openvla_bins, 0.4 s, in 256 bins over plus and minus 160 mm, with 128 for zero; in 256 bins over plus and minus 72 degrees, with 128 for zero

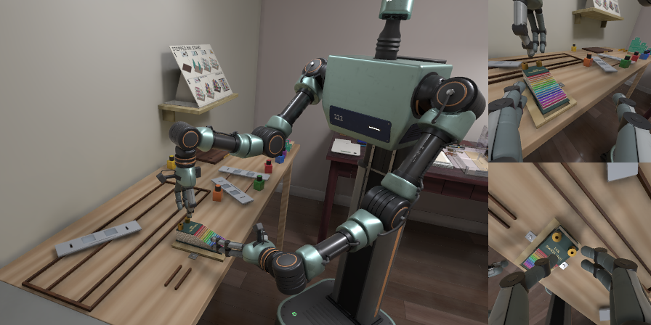R -177 142 964, -5 92 38, -48 -36 80, 34, tips 0 -26 146, 12 25 147, -12 25 147. L -17 215 909, -51 -15 85, 86 -16 49, 126, tips 0 75 145, 12 -74 147, -12 -74 147. Base. Camera 615, 5 -92 -39

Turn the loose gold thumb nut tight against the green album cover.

129 118 123 128 128 128 81 128 128 128 128 128 128 128 128 128 130 121 116 128 128 129 255 128 128 128 128 128 128 128 128 128 128 128 128
